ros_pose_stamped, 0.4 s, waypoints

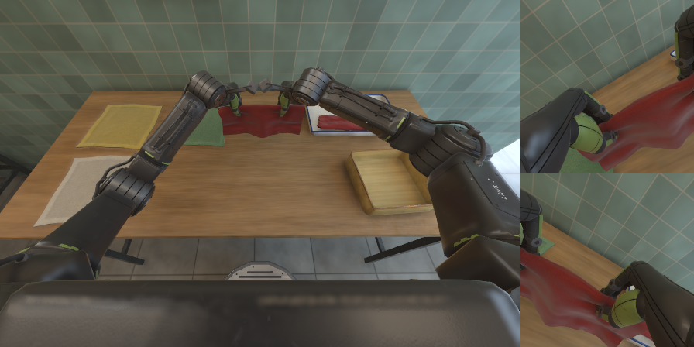R 627 -74 157, 18 14 -97, 98 -1 18, 1, tips 16 32 125, 24 50 126, 7 46 125, -10 43 56, -22 41 51. L 631 76 149, 18 -16 -97, -98 0 -18, 0, tips 16 -35 125, 25 -50 125, 6 -46 124, -10 -43 56, -22 -42 51. Base. Head 0 57. Camera 95 0 585, 54 0 -84, 0 -100 0
right_pose: {position: {x: 0.6269, y: -0.0742, z: 0.1571}, orientation: {x: 0.701, y: 0.705, z: 0.113, w: 0.013}}
right_gripper: {position: 0.0013}
right_thumb: {thumb_x: 0.0158, thumb_y: 0.0318, thumb_z: 0.1253}
right_index: {index_x: 0.0243, index_y: 0.0503, index_z: 0.1258}
right_middle: {middle_x: 0.0075, middle_y: 0.0459, middle_z: 0.1253}
right_ring: {ring_x: -0.0105, ring_y: 0.0433, ring_z: 0.0563}
right_little: {little_x: -0.0215, little_y: 0.0414, little_z: 0.0510}
left_pose: {position: {x: 0.6308, y: 0.0756, z: 0.1494}, orientation: {x: -0.697, y: 0.707, z: -0.120, w: 0.007}}
left_gripper: {position: 0.0000}
left_thumb: {thumb_x: 0.0161, thumb_y: -0.0352, thumb_z: 0.1246}
left_index: {index_x: 0.0250, index_y: -0.0496, index_z: 0.1255}
left_middle: {middle_x: 0.0063, middle_y: -0.0464, middle_z: 0.1243}
left_ring: {ring_x: -0.0104, ring_y: -0.0433, ring_z: 0.0560}
left_little: {little_x: -0.0218, little_y: -0.0416, little_z: 0.0510}
base: {forward: 0.0000, left: 0.0000, turn_left: 0.000}
head: {pan: -0.002, tilt: 0.999}

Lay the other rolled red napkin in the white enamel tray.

right_pose: {position: {x: 0.6274, y: -0.0745, z: 0.1570}, orientation: {x: 0.698, y: 0.708, z: 0.112, w: 0.010}}
right_gripper: {position: 0.0001}
right_thumb: {thumb_x: 0.0168, thumb_y: 0.0531, thumb_z: 0.1183}
right_index: {index_x: 0.0208, index_y: 0.0395, index_z: 0.1217}
right_middle: {middle_x: 0.0055, middle_y: 0.0388, middle_z: 0.1214}
right_ring: {ring_x: -0.0107, ring_y: 0.0435, ring_z: 0.0560}
right_little: {little_x: -0.0217, little_y: 0.0412, little_z: 0.0524}
left_pose: {position: {x: 0.6314, y: 0.0756, z: 0.1496}, orientation: {x: -0.698, y: 0.707, z: -0.117, w: 0.005}}
left_thumb: {thumb_x: 0.0167, thumb_y: -0.0541, thumb_z: 0.1178}
left_index: {index_x: 0.0216, index_y: -0.0409, index_z: 0.1219}
left_middle: {middle_x: 0.0056, middle_y: -0.0413, middle_z: 0.1210}
left_ring: {ring_x: -0.0097, ring_y: -0.0428, ring_z: 0.0557}
left_little: {little_x: -0.0213, little_y: -0.0417, little_z: 0.0510}
base: {forward: 0.0036, left: -0.0171, turn_left: 0.000}
head: {pan: -0.010, tilt: 0.996}
